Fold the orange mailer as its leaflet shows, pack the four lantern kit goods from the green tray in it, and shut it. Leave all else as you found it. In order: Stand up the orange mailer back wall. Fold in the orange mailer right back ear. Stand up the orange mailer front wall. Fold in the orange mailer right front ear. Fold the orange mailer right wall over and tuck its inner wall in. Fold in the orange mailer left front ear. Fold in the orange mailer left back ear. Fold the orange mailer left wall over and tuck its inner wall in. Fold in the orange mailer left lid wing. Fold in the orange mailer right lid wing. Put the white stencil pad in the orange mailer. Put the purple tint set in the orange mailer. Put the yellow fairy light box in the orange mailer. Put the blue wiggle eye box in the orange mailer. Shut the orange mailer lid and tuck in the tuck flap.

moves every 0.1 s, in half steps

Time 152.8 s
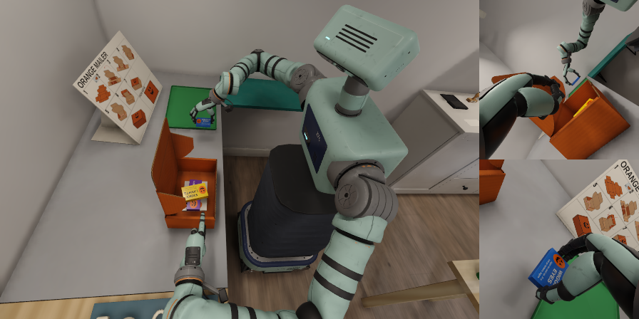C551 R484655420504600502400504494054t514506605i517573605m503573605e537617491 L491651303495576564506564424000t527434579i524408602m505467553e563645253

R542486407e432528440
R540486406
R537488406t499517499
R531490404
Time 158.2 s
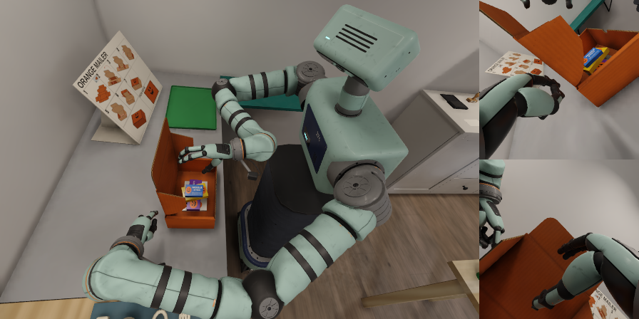C551 R483624341429569487432428487075t513495605i518583605m503583605e502615419 L458653304502598520509519402000t527434579i524408602m505467553e529625265

R477438488492500536500e490444493 L499498560498510496500
R471444489494500535500e491436496 L498498558499510494500
R463452491494500535500e494442498 L498498558499510494500
R447472492492500531500e496448499 L500498559498510496500
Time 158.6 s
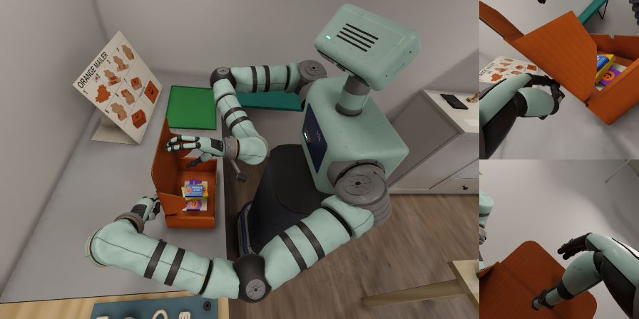C551 R474612338413547485454412492075t513495605i518583605m503583605e500603418 L458653317507598518502518402000t527434579i524408602m505467553e524625273

R425496495493500527500e497456498 L500498559498510496500
R432506498497498522500 L499498546498506496500
R467502501 L499498522500502497500
hold
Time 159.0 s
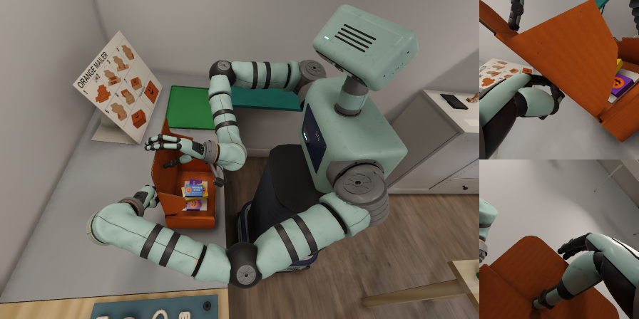C551 R463613338408535483465406493075t513495605i518583605m503583605e500597417 L457654324511598517499517402000t527434579i524408602m505467553e520624279

hold
hold
hold
R500500503
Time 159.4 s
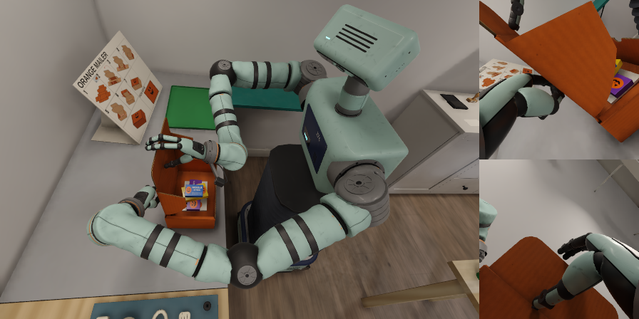C551 R463613338408536483465407493075t513495605i518583605m503583605e500597417 L457654324510598517499518402000t527434579i524408602m505467553e520624279

L502496504
R503498502 L504494505
R503498502
L503496502
hold
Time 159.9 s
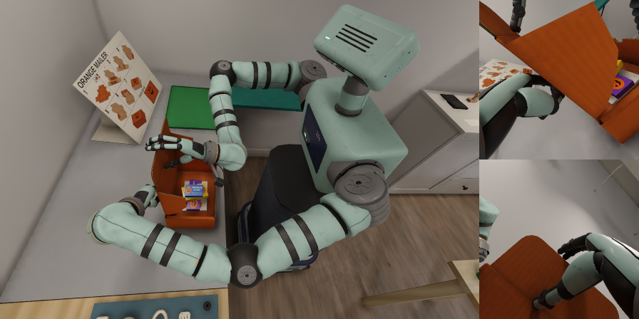C551 R463613338408536483465407493075t513495605i518583605m503583605e500597417 L457653325510598517499518402000t527434579i524408602m505467553e520624279

hold
R503508502498500503500 L505496503
R508522503497500508500e503542500 L509496504
R517526504497500510500e504550501 L510496503
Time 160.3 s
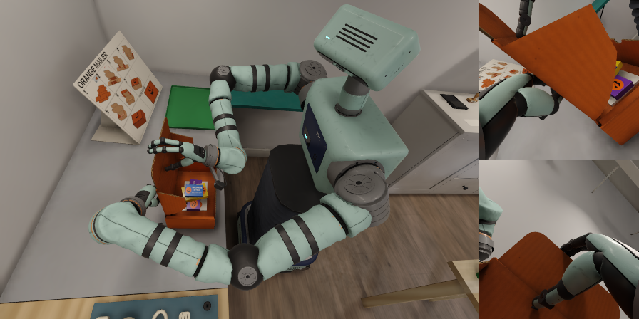C551 R464617338407532483468405495075t513495605i518584605m503583605e500602417 L458653325510598517499517402000t527434579i524408602m505467553e520624278

R529520504498500513500e506548499 L509496501
R540518502497500515500e508556499 L508496503500500503500
R545518502497500515500i500495501e511562498 L506496502
R547522504498500516500i500491502e514562498 L504496501
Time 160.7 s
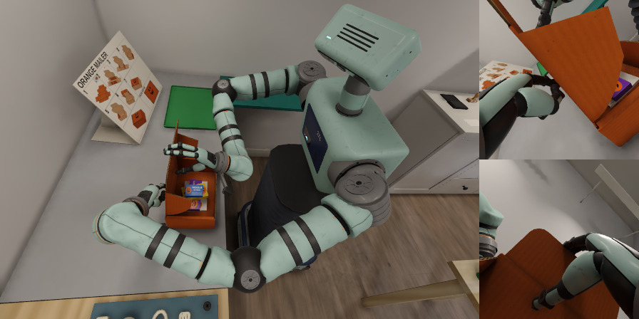C551 R471619338404522482478403497080t513495605i518591603m503584605e502614417 L459653325509598517499518402000t527434579i524408602m505467553e522625277

R545528502500500514500i500489503e516560499 L505498503499500502500
R539534503499500509500i499486504e518558498 L505498503
R535540503i499483505e520552500 L504496501
R532544503502500494500i499479506m500494502e517542500 L503496500502500501500
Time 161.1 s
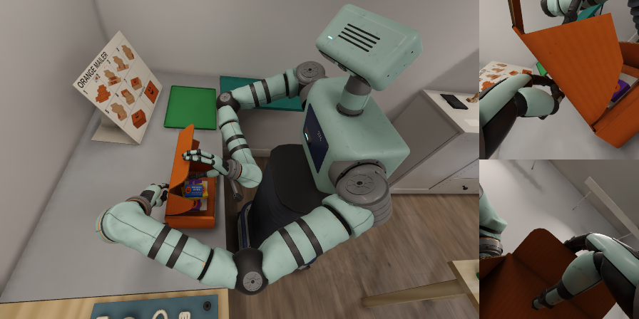C551 R482626338403515482485401498080t513495605i518592603m503586605e506626417 L461653325508598517499517402000t527434579i524408602m505467553e522626276

R529540504504500483500i499478506m500494502 L504498501500500503500
R532534503506500475500i499481504m500498501 L508498503500498503500
R538528505505498472500m500500499 L510496503500498503500
R540524506506498467500m500501499 L513498502501500506500i501500499
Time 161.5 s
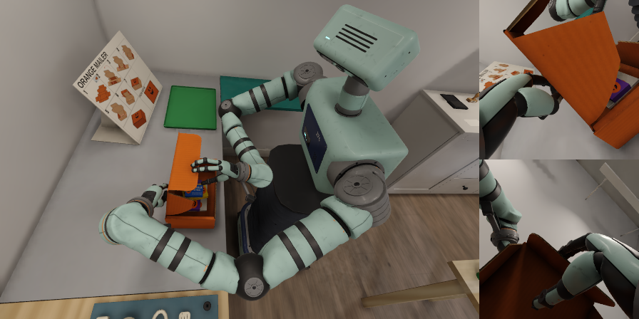C551 R490634339407533482467406494071t513495605i517577607m503582605e509634417 L461653325505598518499518402000t527434579i524407602m505467553e524627274

R540522506507498466500i500494500 L513498502504500505500
R540524506507496466500i500496500m500501500e515526503 L513500502505500503500
R537526507507494466500i500498500 L513500502503500502500i501500500
R537530507508494469500i499499500 L514502500503498502500
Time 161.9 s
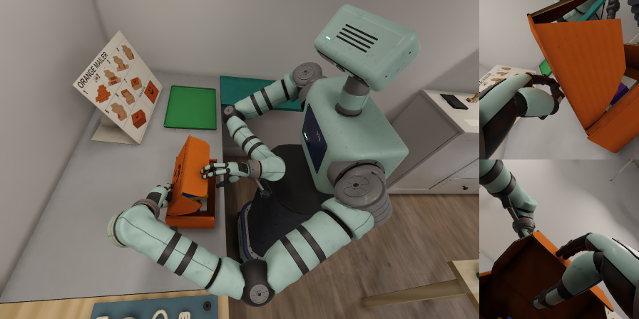C551 R498640340420556482445417487072t513495605i518577607m503583605e513641418 L464654325503598521499521402000t527434579i524407601m505467553e527630272

R537534507507494473500i499500500 L516504502506498502500
R531538508507492473500i499500499 L516506502506498502500i501501501
R526544509507492473500i500501499 L516506502506498502500
R520548507507492473500i500504499e504508518 L518510503507498500500
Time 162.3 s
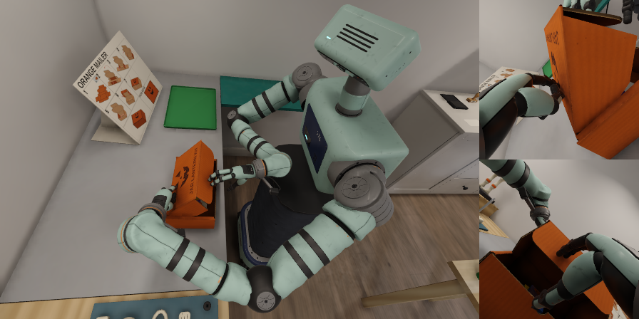C551 R506650341433572481431430480074t513495605i517578606m503586605e518647420 L467656325501597526501526403000t527434579i523408602m505467553e531634269

R513548506509492474500i501505500m500496501 L516512502507496500500
R507532505506494482500i500504500 L510506503i502500500
hold
R499502502
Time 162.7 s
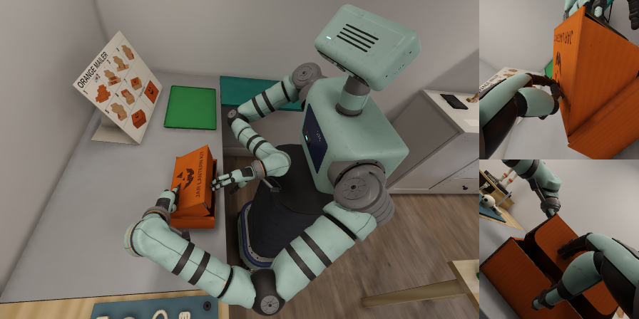C551 R507655342441578481426438475074t513495605i517583606m504582605e518648422 L469657325500596528503528404000t527434579i524408602m505467553e534637268

Li502500500
hold
Rm499502500
R500504503501500496500 L503500502502500501500i502500499
R502512501503500490500 L506504502504500501500
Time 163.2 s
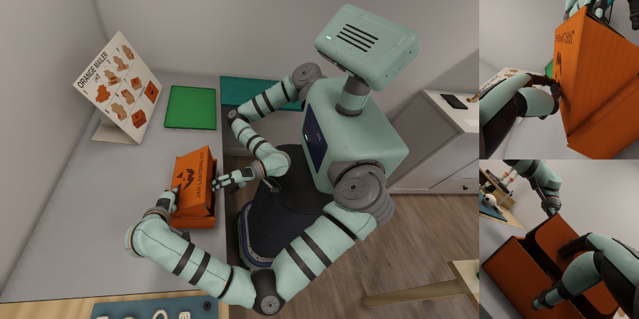C551 R507656342443580481424440475075t513495605i517583606m504582605e518648422 L469657325500596529503529404000t527434579i524408602m505467553e534637268

R504516501504500488500m499502500 L509506501
R506516502504500491500 L509506501502500501500i502501500
R506516502504500491500m500503500 L509506501i503501500
R506514502503500490500 L509506501500500500500i503501500
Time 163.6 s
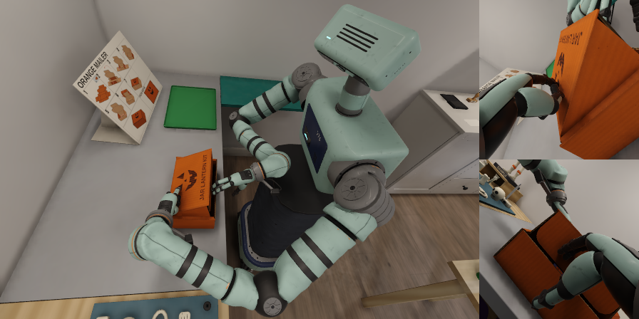C551 R509660342449584483420446473075t513495605i517583606m503582605e520650422 L470659325500595531504531405000t527434579i524406601m505467553e536639268

R509510501501500491500 L509506501500498500500i503501501
R509506501502500494500m500503500e501500498 L508506503i503500501
R517496507502500494500e506506499 L508506503i503501501
R529480518503500492500m501504500e519520501 L508508503497500500500i503504502
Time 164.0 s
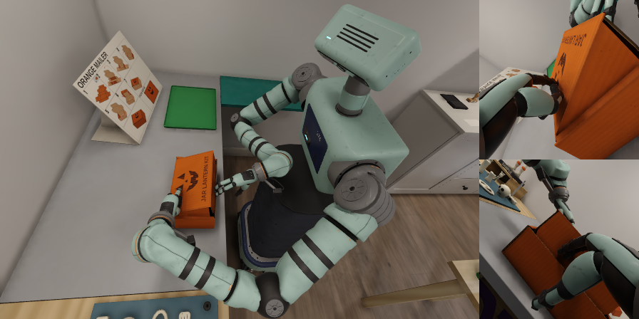C551 R512661343453587485417451473075t513495605i517583606m503583605e522652422 L471660325499595532506532405000t527434579i525404601m505467553e537640267

R526464519502500494500e522522496 L509512504
R513454509m500501500e515514489 L509514501496498502500
R495460504m500498500e501500488 L506516502
R477474501e484484498 L506512502
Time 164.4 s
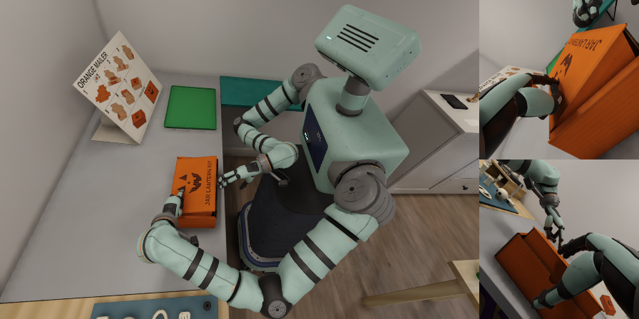C551 R513653344455588485416453472076t513495605i517583606m504585605e526655420 L472663325498595532507532405000t527434579i526404601m505467553e539642267

R468490500500500500500e473474510 L503510502497500500500i500506502
R464506502e467468518 Li500507502
R472510502e473474517
Re486486510 Li499509503
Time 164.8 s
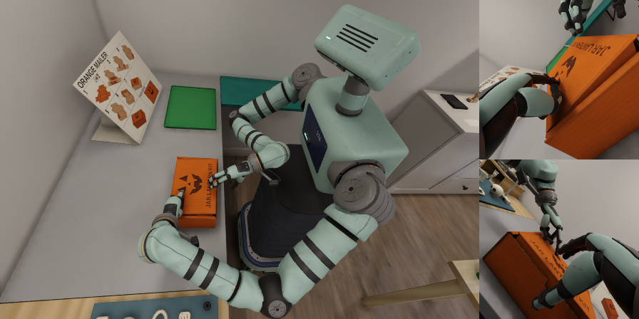C551 R506654344455588485416453472075t513495605i517583606m504584605e520650423 L472663326498595532507532406000t527434579i526405601m505467553e540642267

Li498509503
hold
Li498509503
Li498509503
Li498510503
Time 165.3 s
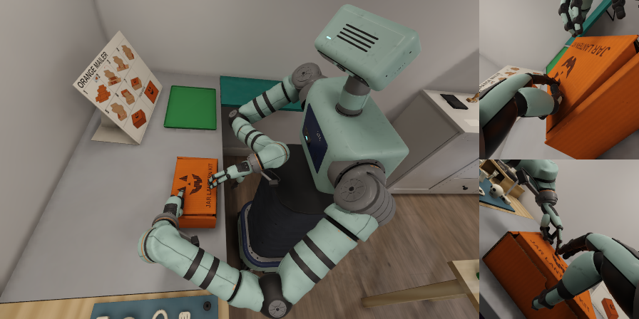C551 R507654344455588485416453472075t513495605i517583606m504584605e520650423 L472663326498595532507532405000t527434579i525406601m505467553e540642267

R501498498
hold
Li498510503
Li498510504
hold
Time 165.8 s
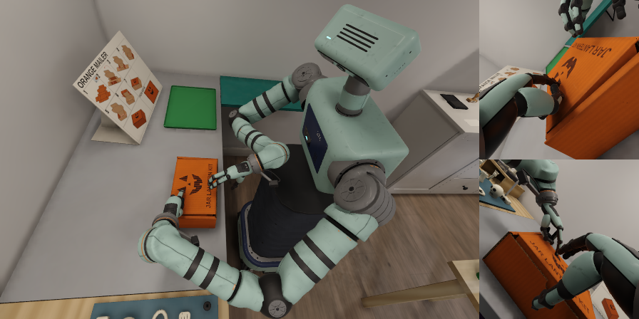C551 R507654344455588485416453472075t513495605i517583606m504584605e520650423 L472663326498595532507532405000t527434579i525407601m505467553e539642267

R502500501 Li498511504
R500510503
R502522504 Li498510503
R502528504 Li498509503
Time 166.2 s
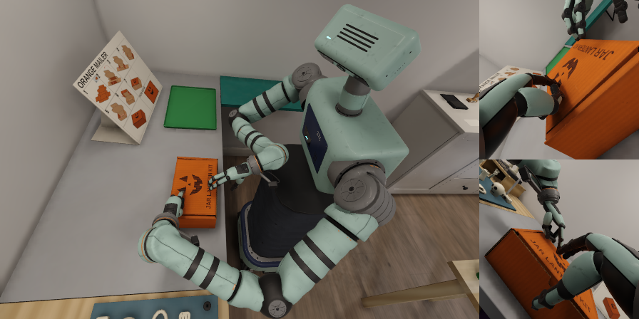C551 R507657344455588485416453472075t513495605i517583606m504584605e520650424 L472663326498595532507532405000t527434579i525408602m505467553e539642267

R502530501
R502530501e493492510
R503526502
R502516501 Li498508502
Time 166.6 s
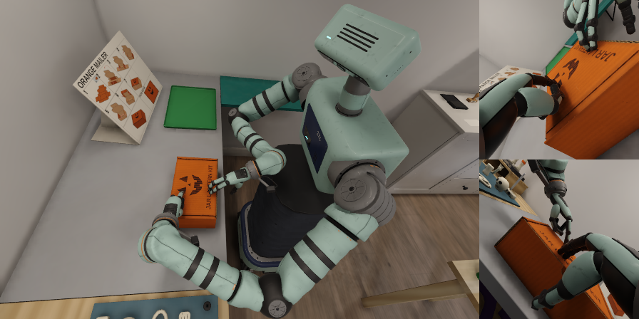C551 R507664344455588485416453472075t513495605i517583606m504584605e519649426 L472663326498595532507532405000t527434579i524409603m505467553e540642267

Li498508502
Ri501500500
Li499507501
R500492503 L501496498i499506501
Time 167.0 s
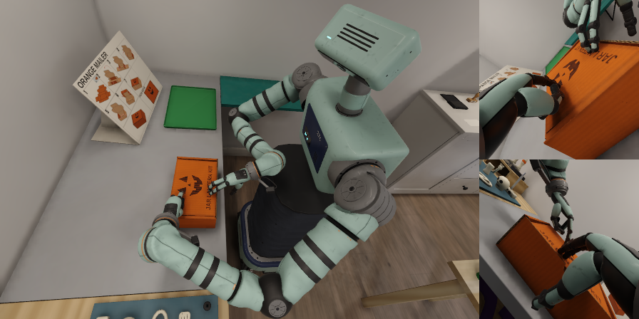C551 R507664345455588485416453472076t513495605i518584605m504584605e519649426 L473663326498595531507531405000t527434579i524410603m505467553e540642267

R499462509500496497500m500499500 L502472497
R497434518500490497500e480476518 L506448492i499504501
R492440539501480496500e461448555 L515446479i501497500
R485460558501472491500e452420598 L524456466i501494499
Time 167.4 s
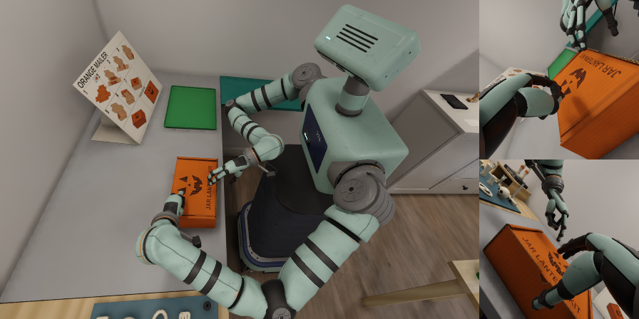C551 R505654350460590480418456463075t513495605i518583606m504583605e515644432 L474654322498595531507531405000t527434579i523413604m505467553e540638263

R483468569501468488500e460400621 L530466458i501494498
R483470569501466488500e480392631 L533472450
R483470569501466488500e506392632 L534474446
R483470569501466488500e529394629 L537474445
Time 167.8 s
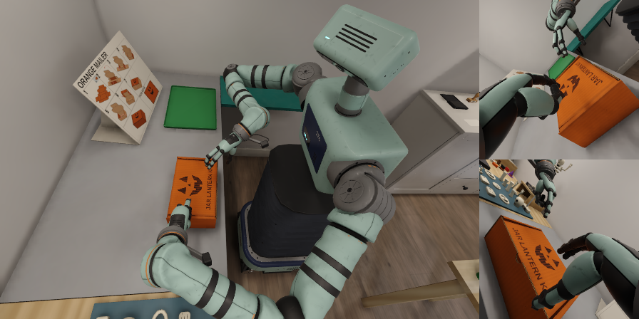C551 R501648365474593473427463442075t513495605i518583606m504583605e511622460 L481649310497595531507531405000t527434579i524408602m505467553e547634254

R484470567500466490500e547398617 L537474445
R483472569499466487500 L534474446
R481470568499464487500 L534474446
R482470563500468490500 L532476449
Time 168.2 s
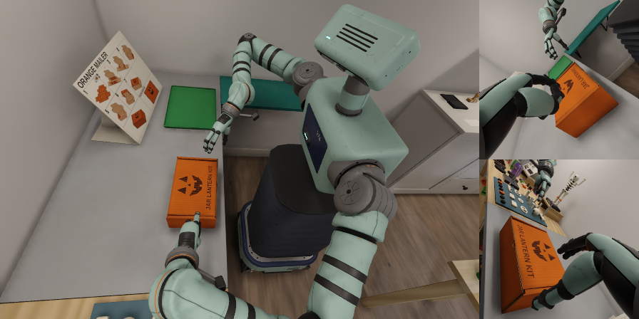C551 R498642380489594469442468425075t513495605i518583606m504583605e523600482 L489643298497595531507531405000t527434579i524408602m505467553e555629247

R487478540497482493500 L520484468
hold
hold
hold
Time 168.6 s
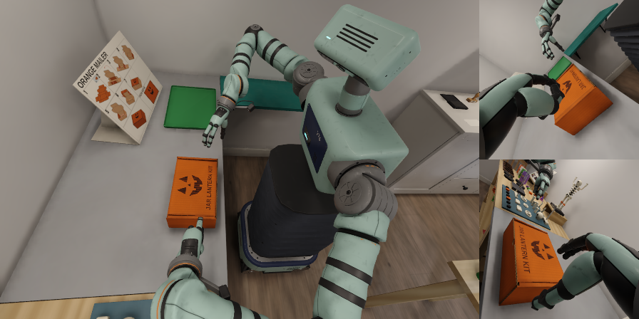C551 R497641383493594467445469422075t513495605i518583606m504583605e528592486 L490642295498595531507531405000t527434579i524408602m505467553e558627245

hold
hold
hold
hold
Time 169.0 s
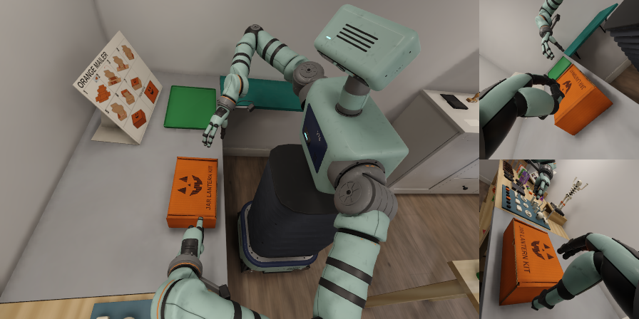C551 R497640383493594467445469422075t513495605i518583606m504583605e528592486 L490642295498595531507531405000t527434579i524408602m505467553e558627245

hold
hold
hold
hold
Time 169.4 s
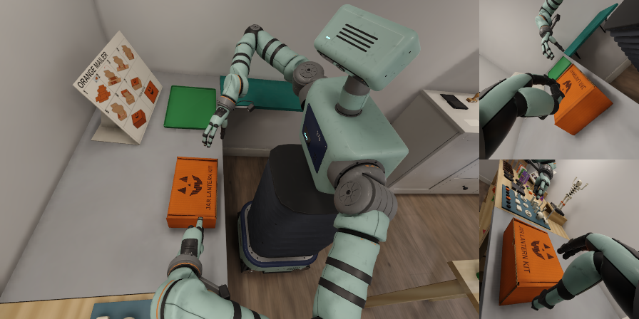C551 R497641383493594467445469422075t513495605i518583606m504583605e528592486 L490642295498595531507531405000t527434579i524408602m505467553e558627245

hold
hold
hold
hold
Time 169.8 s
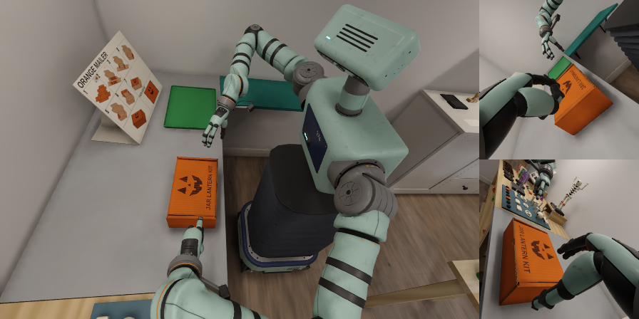C551 R497641383493594467445469422075t513495605i518583606m504583605e528592486 L490642295498595531507531405000t527434579i524408602m505467553e558627245

done
